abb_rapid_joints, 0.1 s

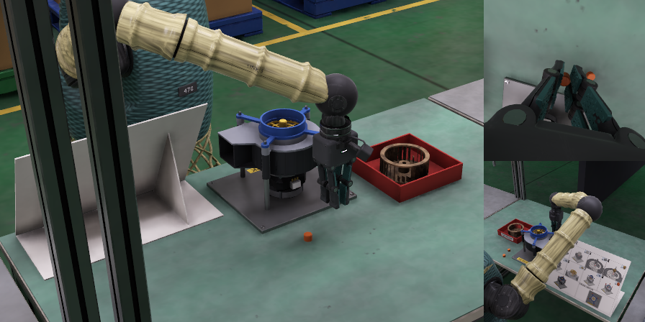R joints 124 22 48 90 -55 -66 55, 812 -73 90, 0 0 -100, -11 -99 0, 13. Torso joints 508. Base. Camera 1816 -1129 987, -68 55 -49, 65 76 -4
MoveAbsJ [124.4,21.7,47.8,89.8,-55.3,-66.4,54.8], vmax, fine, tool0;
g_MoveTo 13.1;
Set_torso [508.0];
Set_base [0.0,0.0,0.0];

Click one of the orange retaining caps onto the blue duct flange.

MoveAbsJ [127.7,21.7,49.2,91.2,-53.2,-69.1,55.7], vmax, fine, tool0;
g_MoveTo 7.6;
Set_base [0.0,0.1,0.0];
